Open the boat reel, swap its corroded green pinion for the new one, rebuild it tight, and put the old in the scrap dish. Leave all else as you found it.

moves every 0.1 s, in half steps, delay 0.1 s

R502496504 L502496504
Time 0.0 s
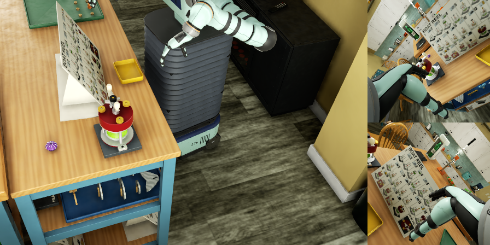C547 R441720612500600500415500447081t513490603i518589604m503590605e432671695 L511734549500600500585500553081t513510603i518411604m503410605e595723575

hold
Ri501500500
R499498503m501500500
Ri502500500m502500500
L499496503
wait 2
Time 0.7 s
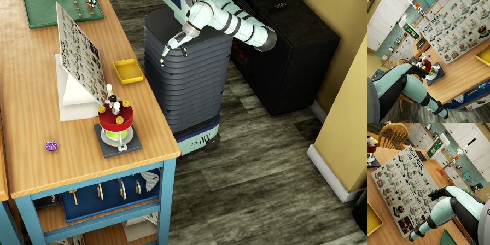C547 R440720612500600500415500447081t513490603i520589604m505590605e432671695 L510734549500600500585500553081t513510603i518411604m503410605e595723575

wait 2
R502496504
R506498503498502496500
R510500502494504489500e498500501
R515502499491508482500e498498505
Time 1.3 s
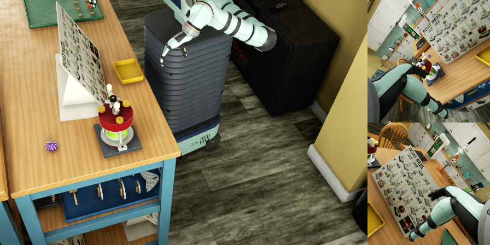C547 R442720612504600499414503448081t513490603i520589604m505590605e431671695 L510734549500600500585500553081t513510603i518411604m503410605e595723575

R523502497487512475500e500498504
R532504497485514467500e498498505
R537500494483518459500e497496508
R546496492481526451500e498494510
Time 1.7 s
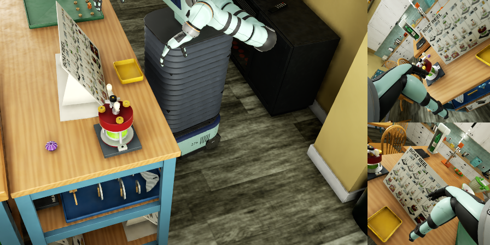C547 R449721610527595486412519457081t513490603i520589604m505590605e431670697 L510734549500600500585500553081t513510603i518411604m503410605e595723575

R552490491480532440500e498494513
R553482488480538431500e497494515
R553472486480546422500e497494515
R552458482483554414500e496494518
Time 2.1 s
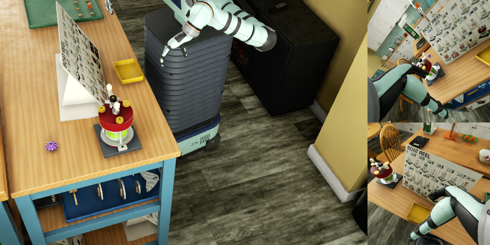C547 R462717605562567459422558477081t513490603i520589604m505590605e431668700 L510734549500600500585500553081t513510603i518411604m503410605e595723575

R544444480484562405500e496494518
R533432476489570396500e495494521
R514424475493574386500e495494521
R493416474495578377500e494494523
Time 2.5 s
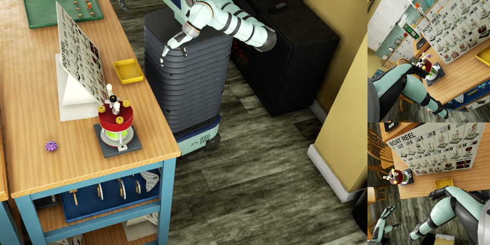C547 R469701598559510420481598498081t513490603i520589604m505590605e430666705 L510734549500600500585500553081t513510603i518411604m503410605e595723574

R469416475500582369500e494494523
R442420480502584361500e494494523
R419430488502584357500
R401444500501584353500
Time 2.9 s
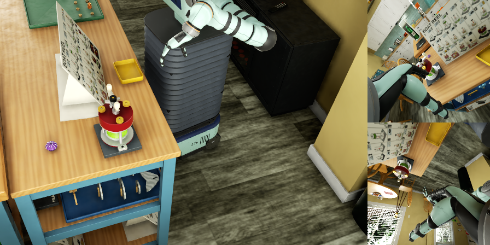C547 R455683592489482402572567479081t513490603i520589604m505590605e430664711 L510734549500600500585500553081t513510603i518411604m503410605e595723575

R386462514495586352500
R378484530491586352500e498496526
R375504545485586354500e499494525
R380520560480588362500e499494525
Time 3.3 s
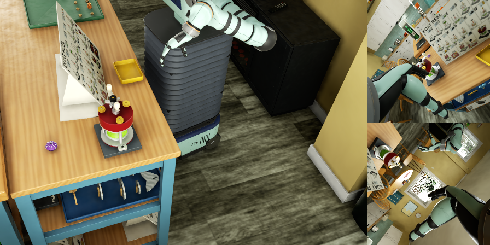C547 R426681599432528432563473427081t513490603i520589604m505590605e429663718 L510734549500600500585500553081t513510603i518411604m503410605e595723575

R390536575476592371500e499496525
R404548588472594381500e500496522
R420554598473594395500
R439558604474596407500
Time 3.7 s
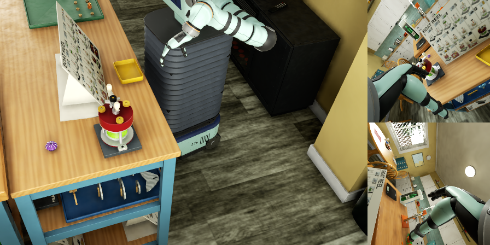C547 R404693618448578466461442428081t513490603i520589604m505590605e428662724 L510734549500600500585500553081t513510603i518411604m503410605e595723575

R455560609479596421500e502498517
R467556610484590434500e498502519
R477552609490586446500e499500516
R489544605498580456500e498500514
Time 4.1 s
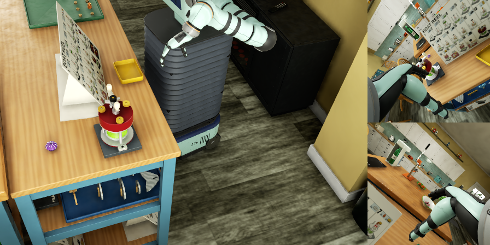C547 R398706639473594478408469477081t513490603i520589604m505590605e428662729 L510734549500600500585500553081t513510603i518411604m503410605e595723575

R497536598504570464500e498502513
R502530591508562471500e497504511
R507524580511552478500e496504509
R508518568511542483500e497504506
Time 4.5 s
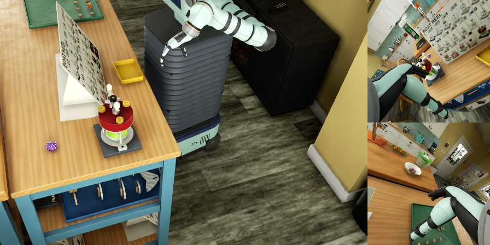C547 R398714661490599490404493527081t513490603i520589604m505590605e428662733 L510734549500600500585500553081t513510603i518411604m503410605e595723575

R507512557511534486500e497504506
R508508546510526488500e497502504
R507504535507520492500e498502501
R506502524504512495500e498502501
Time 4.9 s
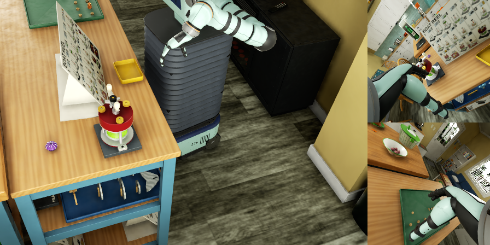C547 R400717673499600498414500551081t513490603i520589604m505590605e427663736 L510734549500600500585500553081t513510603i518411604m503410605e595723575

R502500512504506498500e499502498
R501498506
hold
hold
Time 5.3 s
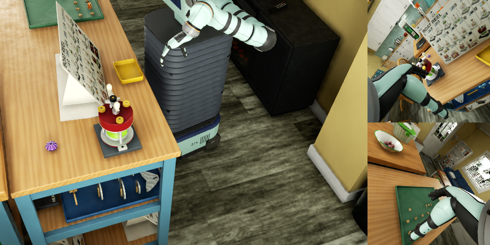C547 R400718674500600500415500553081t513490603i520589604m505590605e427663736 L510734549500600500585500553081t513510603i518411604m503410605e595723574

hold
hold
R501496506
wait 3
B500502500
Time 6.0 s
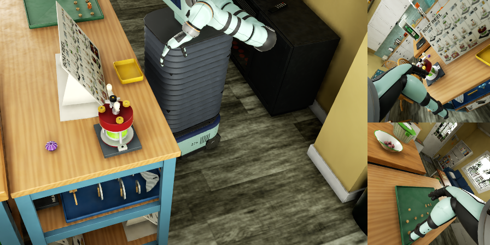C547 R400717675500600500415500553081t513490603i520589604m505590605e427663736 L510734549500600500585500553081t513510603i518411604m503410605e595723574

B500507499
B500513498
B500520498
B500526497
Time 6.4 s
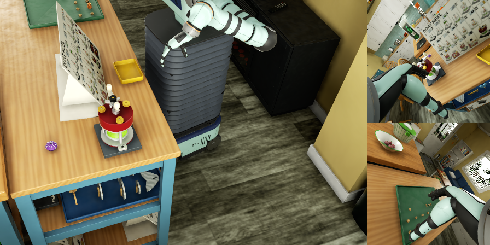C547 R402718673500600500415500553081t513490603i520589604m505590605e431663732 L512734546500600500585500553081t513510603i518411604m503410605e597723570

B500532496
B500537496
B500543496
L503498501 B501548495
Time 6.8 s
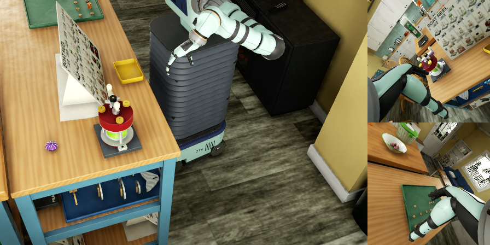C547 R410718661500600500416500554081t513490603i520589604m505590605e440663719 L518734533500600500586500552081t513510603i518411604m503410605e604723555

B501552494
B500556494
B500560493
B501563493
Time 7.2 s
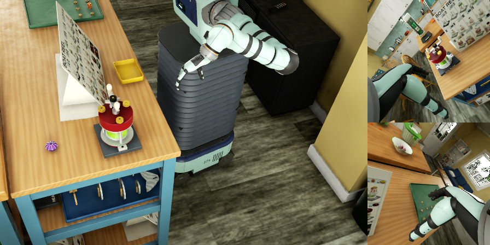C547 R422718642500600500417500556081t513490603i520589604m505590605e453663700 L528734513500600500587500550081t513510603i518411604m503410605e614723532

B501566493
B500568492
B500569492
B501571492
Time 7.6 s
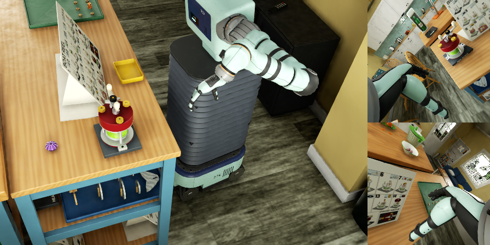C547 R436718619500600500418500558081t513490603i520589604m505590605e469663676 L539734487500600500588500548081t513510603i518411604m503410605e626723504

R502496504 B501572492
B501571492
B501570492
B500569492
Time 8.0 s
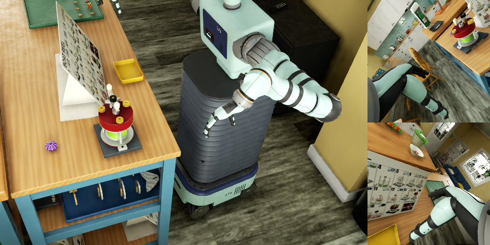C547 R451717593500600500420500560081t513490603i520589604m505590605e485663650 L550734459500600500589500546081t513510603i518411604m503410605e638723474

B500567493
B501565493
B501562493
B500559493
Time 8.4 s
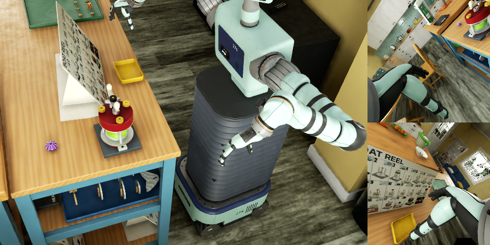C547 R464717570500600500421500561081t513490603i520589604m505590605e499663626 L561734433500600500590500544081t513510603i518411604m503410605e648723447

B500555494
B500551495
B500546495
B501541495
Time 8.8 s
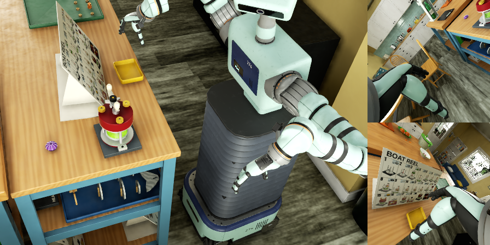C547 R475717550500600500422500563081t513490603i520589604m505590605e510663607 L568734412500600500591500542081t513510603i518411604m503410605e656723425

B501536496
B500530497
B500524497
B500518498
